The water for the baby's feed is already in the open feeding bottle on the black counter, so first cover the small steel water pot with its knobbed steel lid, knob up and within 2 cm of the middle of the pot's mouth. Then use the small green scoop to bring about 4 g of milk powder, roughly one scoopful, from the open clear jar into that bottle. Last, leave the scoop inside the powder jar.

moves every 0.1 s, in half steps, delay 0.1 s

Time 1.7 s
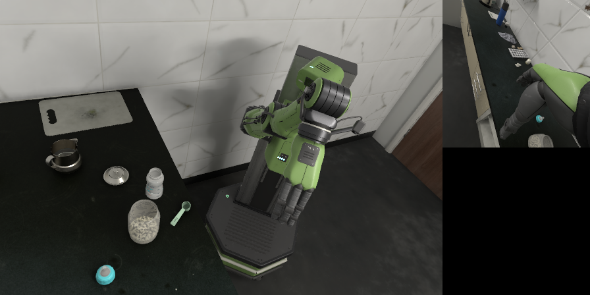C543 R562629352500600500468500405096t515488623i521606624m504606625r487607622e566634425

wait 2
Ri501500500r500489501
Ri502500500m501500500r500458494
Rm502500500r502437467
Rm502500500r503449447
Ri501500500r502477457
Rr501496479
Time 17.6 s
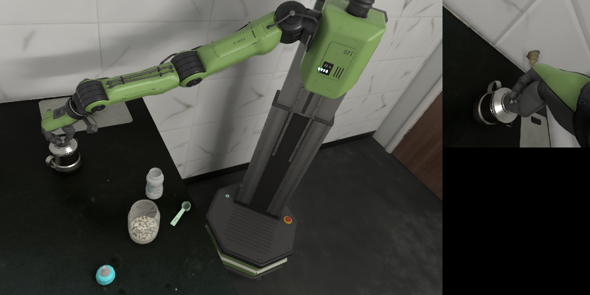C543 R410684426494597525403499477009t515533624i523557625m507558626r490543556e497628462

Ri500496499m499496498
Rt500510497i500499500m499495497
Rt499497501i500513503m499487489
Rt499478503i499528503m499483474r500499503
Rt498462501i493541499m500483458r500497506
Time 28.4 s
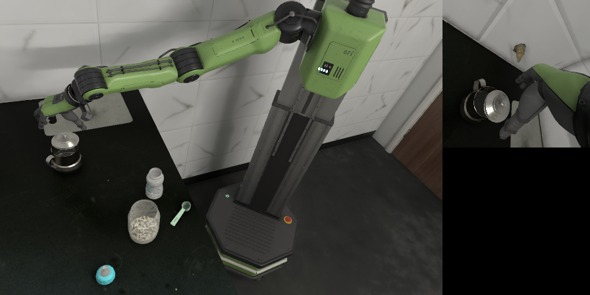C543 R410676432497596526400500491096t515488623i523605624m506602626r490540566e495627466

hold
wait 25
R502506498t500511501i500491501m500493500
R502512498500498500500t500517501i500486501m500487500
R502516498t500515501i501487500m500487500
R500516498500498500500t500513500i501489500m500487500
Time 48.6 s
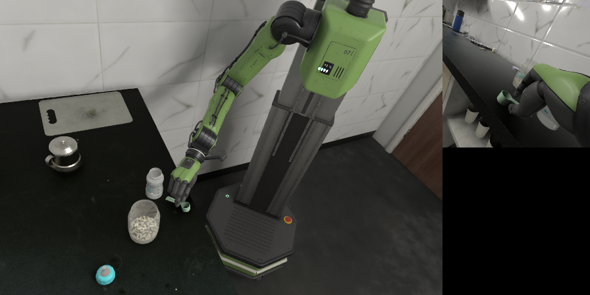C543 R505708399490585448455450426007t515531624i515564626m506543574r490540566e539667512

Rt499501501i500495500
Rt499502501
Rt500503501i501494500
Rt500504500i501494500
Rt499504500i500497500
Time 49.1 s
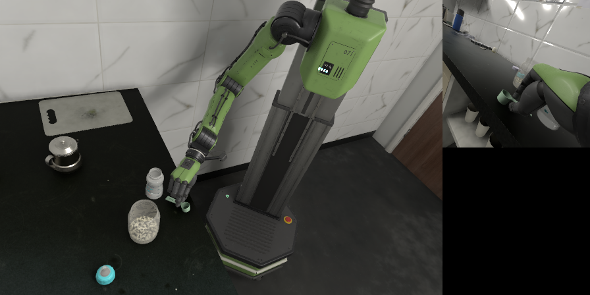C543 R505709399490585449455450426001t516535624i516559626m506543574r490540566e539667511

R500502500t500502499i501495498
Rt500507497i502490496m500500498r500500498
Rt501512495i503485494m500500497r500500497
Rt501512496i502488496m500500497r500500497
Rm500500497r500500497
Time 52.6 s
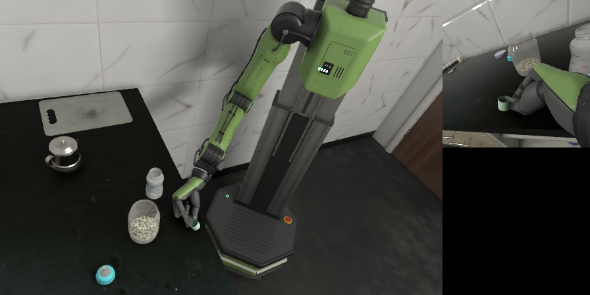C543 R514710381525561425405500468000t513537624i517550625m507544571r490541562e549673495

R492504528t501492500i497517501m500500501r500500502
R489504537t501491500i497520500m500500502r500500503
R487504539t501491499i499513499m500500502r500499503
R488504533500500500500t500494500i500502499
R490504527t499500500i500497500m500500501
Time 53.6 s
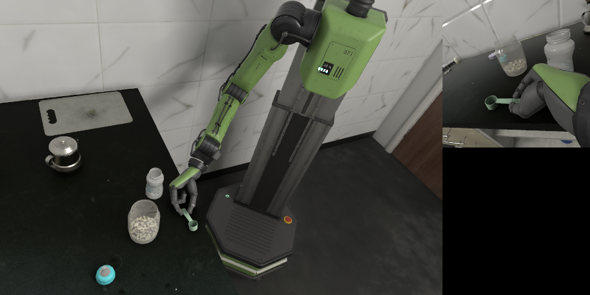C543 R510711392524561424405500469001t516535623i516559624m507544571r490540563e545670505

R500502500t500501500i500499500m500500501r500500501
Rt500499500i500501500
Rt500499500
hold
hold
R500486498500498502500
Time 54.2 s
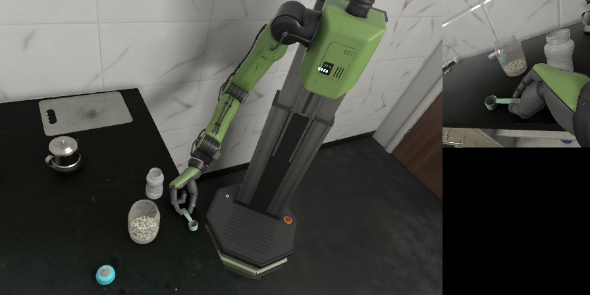C543 R510711392524561424405500469003t516534623i516561624m507544572r490540564e545670506

R502472498498496506500r500501501
R502474498493490514500t500499500i500501500m500500501r500500501
R504484498490484521500t499497501i499503501r500500501
R506490496490482525500t499495501i499504501m500500502r500500501
R506492494488484525500i499504501r500500501
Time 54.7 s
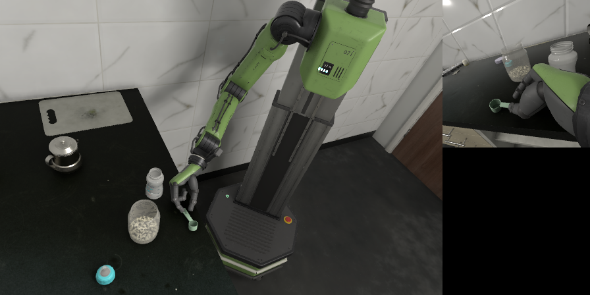C543 R510706392524560424408489463004t516533623i516561624m507544572r490541565e543669507

R509494493486484525500t499497501
R513496493486486525500
R517496489486488525500t500499500
R521494483484490525500
R521496483486492521500i500501501
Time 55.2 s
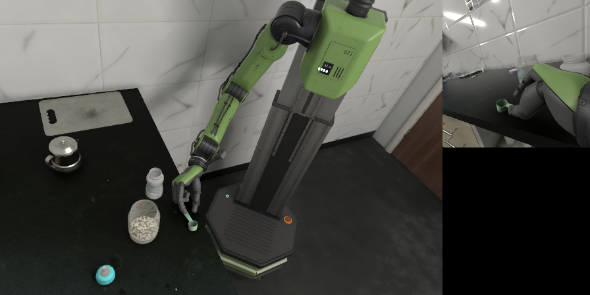C543 R513704390521557420420463453011t515528624i515565625m507544574r490541566e545670507

R519498487491496515500
R511498493495498508500
hold
hold
hold
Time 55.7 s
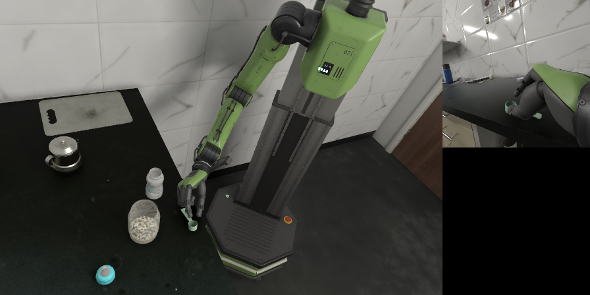C543 R517704387517553417427450453012t515528624i515566626m507544574r490541566e549671504

hold
hold
hold
hold
hold
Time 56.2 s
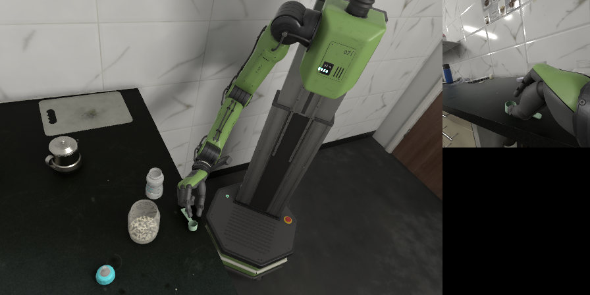C543 R517704387518553417427450453012t515528624i515566626m507544574r490541566e549671504

R500502500498500500500i500499499
R498506502496500498500t500501500
R496510502492500495500
R494514502490500495500
R494516498492500495500
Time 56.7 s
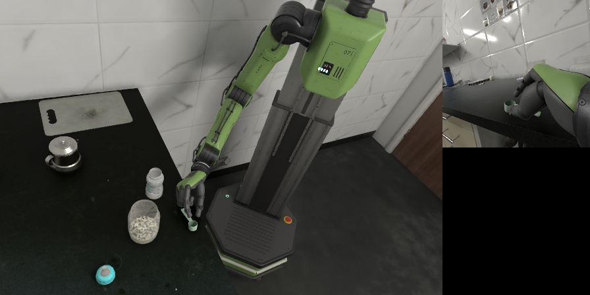C543 R516705387519549415426450455010t515529624i516565625m507544574r490541566e548672503

R490520495
R490522493498502498500
R494514496
hold
R498502500t498499501
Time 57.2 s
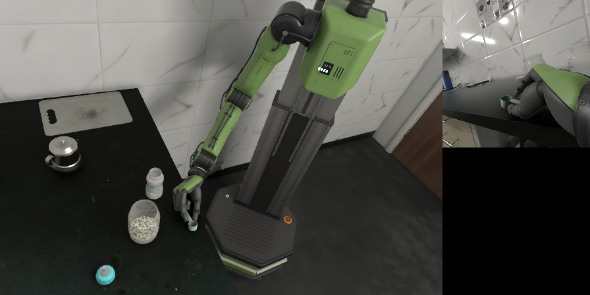C543 R514709386519546413425450457009t517530624i516565625m507544574r490541566e548672499

Rt498498501
Rt498501501i500498501
Rt498504500i500497501
Rt498505500i500496500
Rt498505500i500494500
Rt499505500i501494500
Rt499505500i500495500
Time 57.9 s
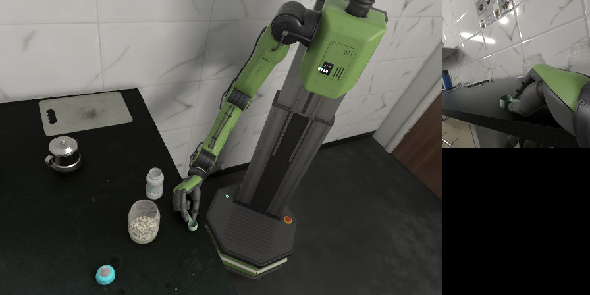C543 R514709386519546413425450457002t516535625i516561626m507544574r490541566e548672499

Rt500502499
Rt500506497i501492497m499500499r500500499
Rt501510496i502487495m500500497r500500497
Rt501513495i502486494
Rm500500497r500500497
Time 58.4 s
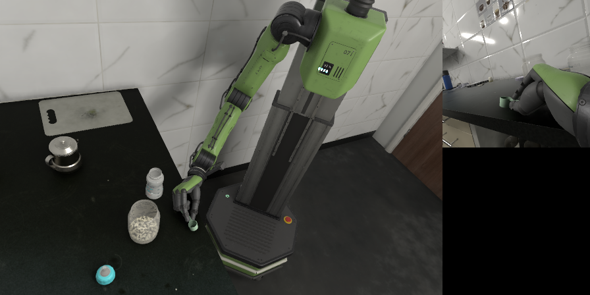C543 R514709386519546413425450457000t516538624i516556625m506544573r490541564e548672499

Rt501512496m500500497r500500497
Rt501511496i502489496m500500497
Rm500500497r500500497
Ri502488496m500500497r500501497
hold
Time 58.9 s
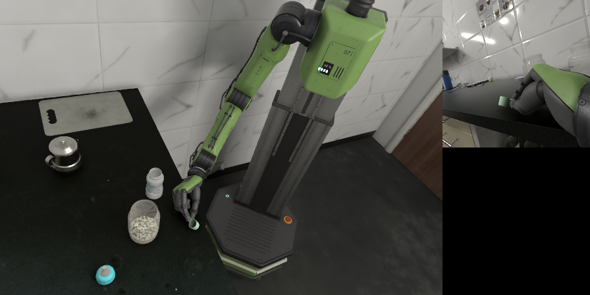C543 R514709386519546413425450457000t516541623i516556625m507544568r490541560e548672499

R500496500504502494500t500509497m500500497r500501498
R500492500509502489500
R500488500511504487500t500507498i502490496m500500497r500501498
R498488498511506485500t499502500i501495498m500501498
R498490498513506483500t499501500i501496499m500501499r500501500
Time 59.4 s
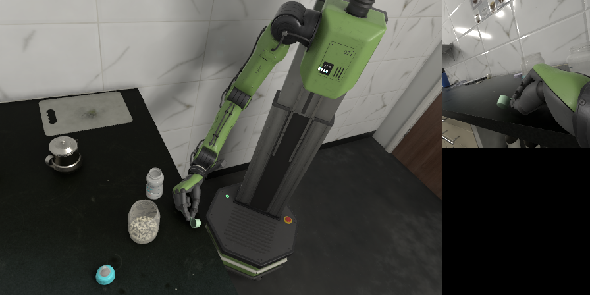C543 R514708386521549416421458456000t516542623i516555625m507544564r490542556e548672501

R498494498513508481500m500500501r500500501
R498496498513510481500t500503499r500500502
R498498498513510481500t500504499
R498500498513510483500
R500502498513512483500
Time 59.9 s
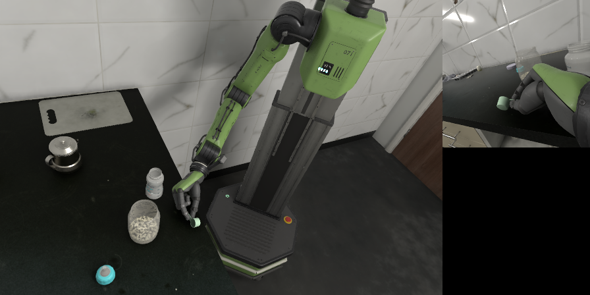C543 R513707386523556420412478459000t516540624i517555625m507544564r490543557e547671502

R500506498513512481500
R498508498513512481500
R498510496511510487500
R498514498509506491500
R498510500506504496500
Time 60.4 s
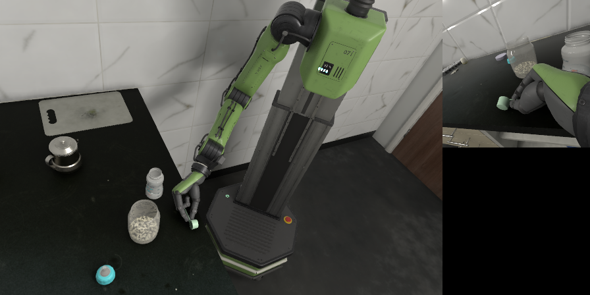C543 R513708385525561425406497467000t516541624i517555625m507544564r490543558e548672500

Rt500505498i500493497
Rt501507498i501492497
R500504500500500500500t500508497i501491497m500500499r500500499
R500504500502500500500t501511496i502490496
R502504500510498503500t501512495i502488495
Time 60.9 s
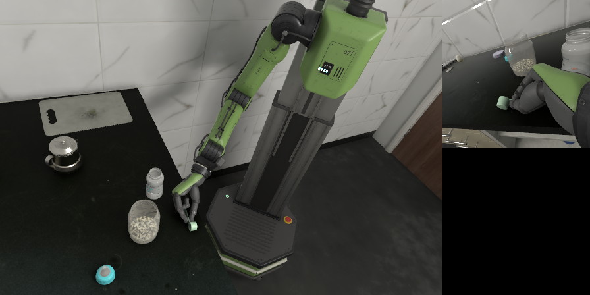C543 R513709385525562426405500468000t517541624i516554625m507544564r490543557e548672498

R502502498520498507500m500501499
R500502498524496508500t500511496
R500502498522496508500
hold
hold
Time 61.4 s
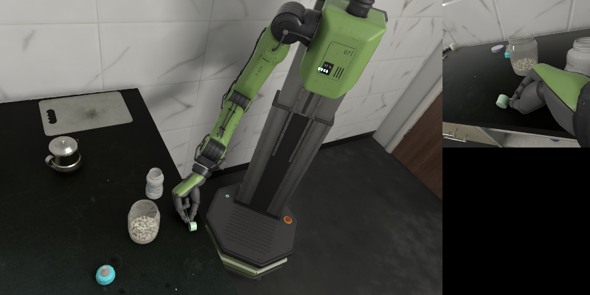C543 R513710385523574437406500466000t517541623i516554625m507545563r490543556e548672495

R500504500502500500500
hold
hold
R500500500500500500500
hold
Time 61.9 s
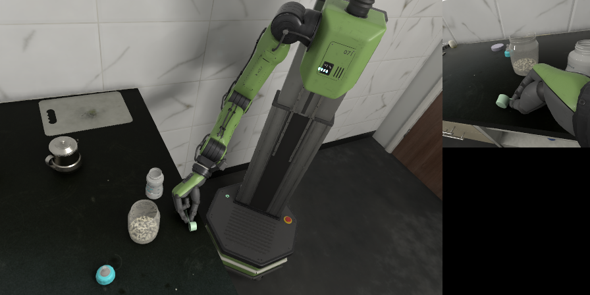C543 R513709385523575438406500466000t517541623i516554625m507545563r490543556e547672494

hold
hold
R500504500t500510497i501490497
R500506500t500504499i501496499
Rt500499500i500501500
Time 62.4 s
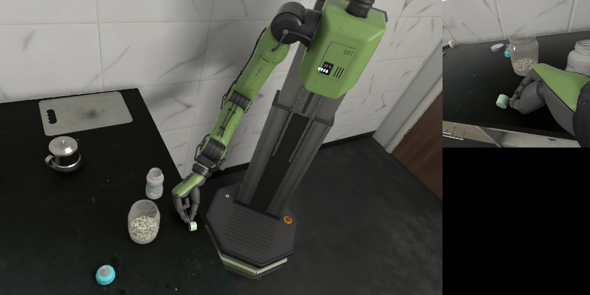C543 R513709385523575438406500466000t517541624i516554625m507545563r490543556e547672494

Rt500498500i500502500
Rt500497500i500503500
R500500500t500496500i499504500
R497500512t499493500i499506500m500499504r500499503
R494500526498502500500r500498506
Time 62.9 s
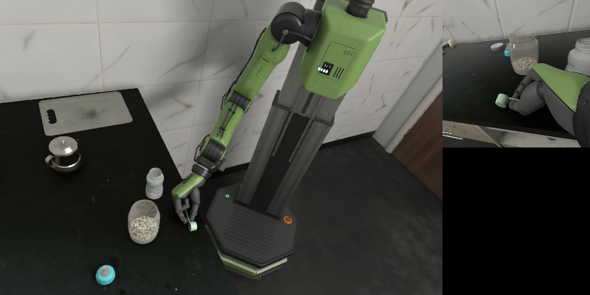C543 R513710385523575438406501466000t517538624i516557625m507545563r490543556e548672494

R492502530490502497500t498495500i499505500m500499507r500497507
R490504529486504495500m500500503r500499505
R490504527484504495500t499498500m500498505r500499504
R490504525484502495500t499498501m499499504
R492506522486500495500t499498501r500500502
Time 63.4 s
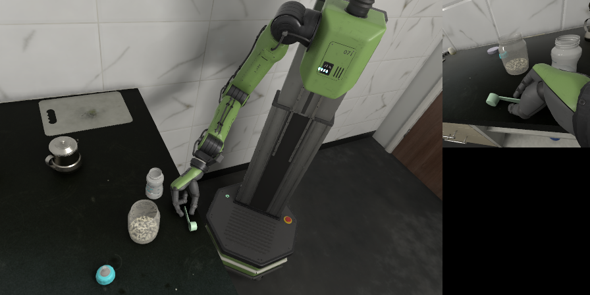C543 R511710392523569431405500468007t516531624i515563625m507544570r490540564e545671504

R495504518488500497500t499503500i500498500m500501502
R497504512494500498500t499509497i501493498m500501499r500501498
Rt500512496i502489497m500500497r500500497
Rt499506498i501494498r500500497
Rt499492502i499506502m500500502r500500502
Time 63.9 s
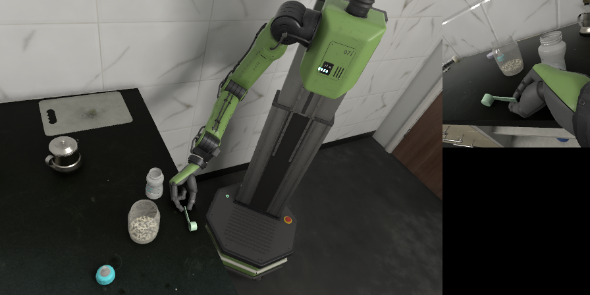C543 R510711396524562425405500469000t516538622i516557623m506544571r490541564e543669509

Rt498489503i498509503m500500502
Rt498488503m500500502r500500503
Rt498491502i499505501m500500502
R498500498t498493501
R498498498t497495501
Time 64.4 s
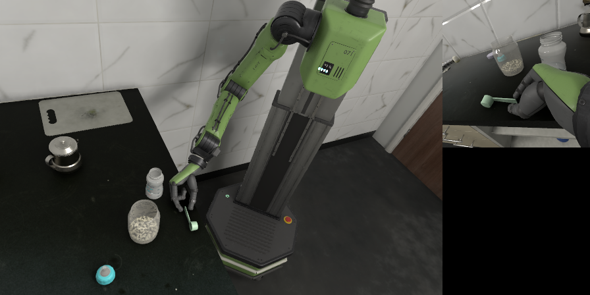C543 R510711396524562425405500469008t516530624i515562625m506543573r490540566e543669509

R500498496
R500498498i499500500
Rt498500500i500499500
hold
Rt498502500
Rt500509499i501494500
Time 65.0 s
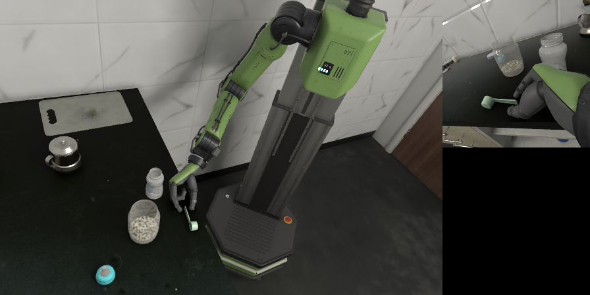C543 R510710395524562425405500469012t515526625i515564626m506543574r490540566e543669509

hold
Rt500509499i500494500
Rt500506500i500494500
Rt500505500i501494500
Rt500505500i501494500
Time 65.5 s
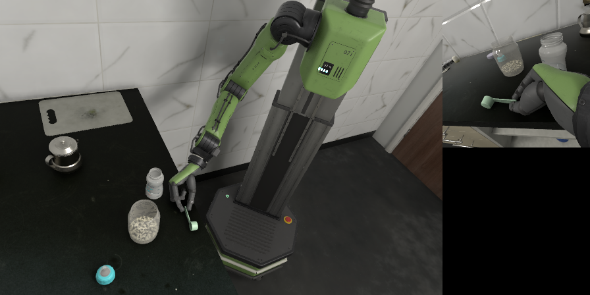C543 R509710395524562425405500469000t515537625i516556626m506543574r490540566e543669509

Rt500506499i501495499
Rt500504498i500495498r500500499
Rt501508497i501492497m500500497r500500497
Rt502513495i502490496
Rt502515495i502492497m500500497r500500497
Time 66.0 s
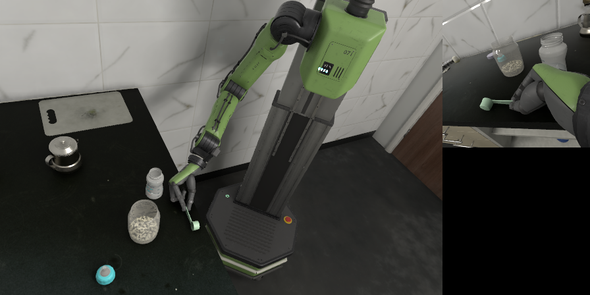C543 R509710395524562425405500469000t515537625i517550625m506543573r490540564e543669509

Rt501514495i501493497m500500497r500500497
Rm500500497
Rm500500497r500500497
hold
R506490500502498502500t502513496m500500497r500501497
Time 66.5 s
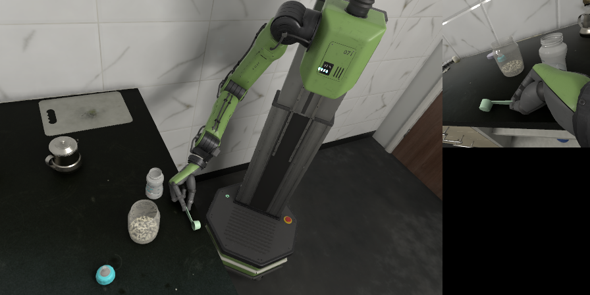C543 R509710395524562425405500469000t515538625i517550625m506543568r490541560e543669509

R516474501505494508500
R518462497511488519500
R513452489516482531500i501494497m500500497r500501498
R504446478519478539500
R494442470521476546500
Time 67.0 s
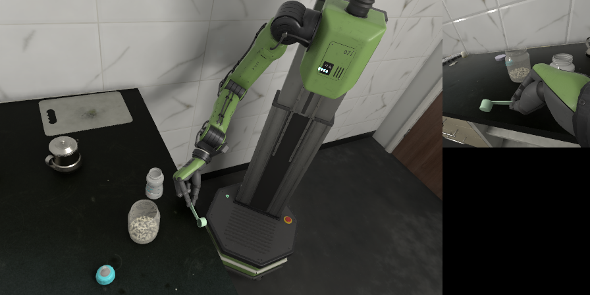C543 R512701394520573434410487458000t515537625i517550625m506544564r490542557e543669509

R486436465523476548500t502514495m500501499r500501499
R480426465523478548500
R476418464523480548500
R472412464525480548500
R468408464525482548500
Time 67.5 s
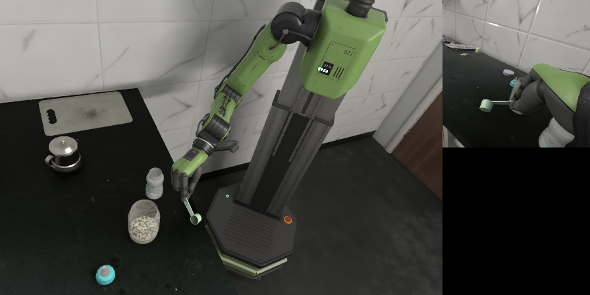C543 R506682386495589454433463436000t515538625i517550625m506544563r490543556e538669496

R464410467527482548500
R462418471529482546500
R462430475531482544500
R461446477533480542500
R463462479535478541500
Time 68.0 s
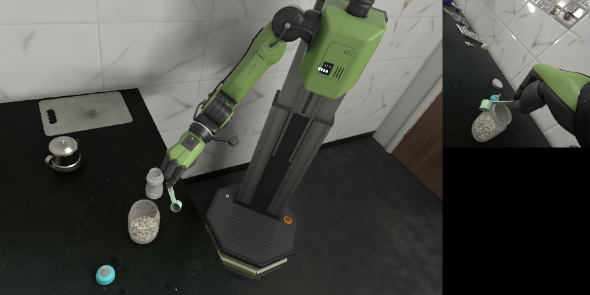C543 R495661379463589475463461416000t515538625i517550625m506544563r490543556e530665476

R465476482535478539500
R467488484538476537500
R471500486536476533500
R477510486532476528500t503514495i501494497
R483516489527480522500
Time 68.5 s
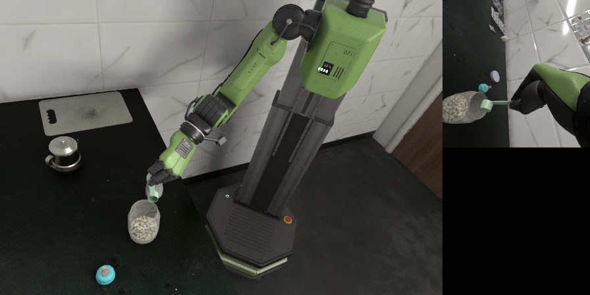C543 R485657375438578492493485401000t515538625i517550625m506544563r490543556e528660463

R488520493517486513500
R494516498510492507500
hold
R500502500
hold
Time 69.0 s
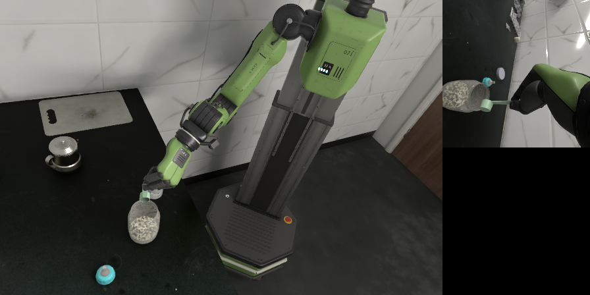C543 R483660373432573495503497400000t515538625i517550625m506544563r490543556e529660460

hold
R502500500488502499500
R504506498480502499500
R498530496490504493500
R491556491507508486500
R487572489517512481500
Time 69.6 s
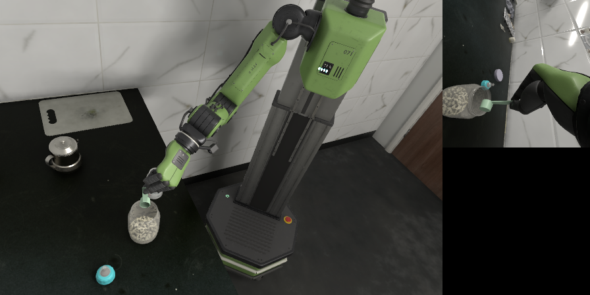C543 R482665373434575492500490401000t515538625i517550625m506544563r490543556e529661464

R485574491521512479500
R484568499519514479500
R484560503513518481500
R488552505505518482500
R490542503499518486500
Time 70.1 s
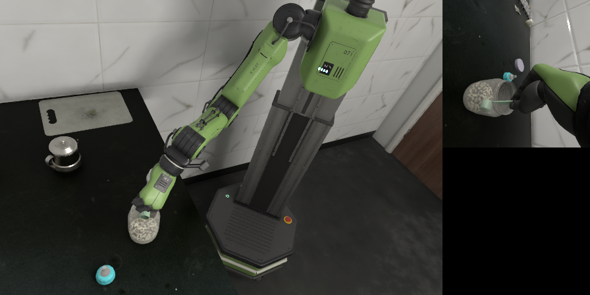C543 R479683373450586513486506401000t515538625i517550625m506544563r490543556e529658456

R494530504493516489500
R494522504491516491500t504515495i501495498
R496514504488512495500
R498506500484510497500
R498504498482508499500
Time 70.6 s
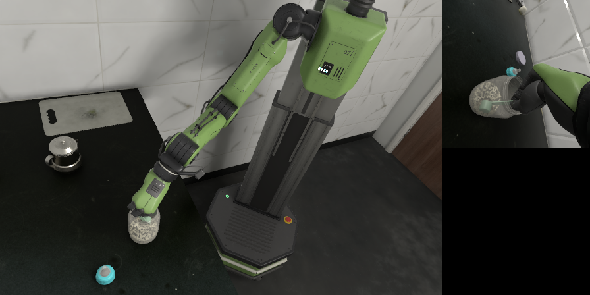C543 R477690373459591512473500404000t515538624i517550625m506544563r490543556e529658457

R498502498482508499500
R498500498482506499500
R500498498482506499500
R500498498480504501500
R500498496480502501500
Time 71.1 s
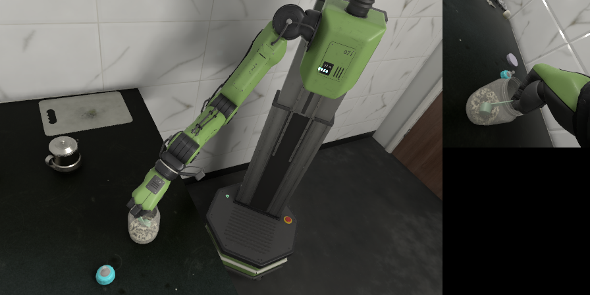C543 R477690372461592499466485407000t515538624i517550625m506544563r490543556e529661462

R502498496480500503500
R502496496482498503500
R502494496482498503500
R502494496482496505500
R504494498483494507500
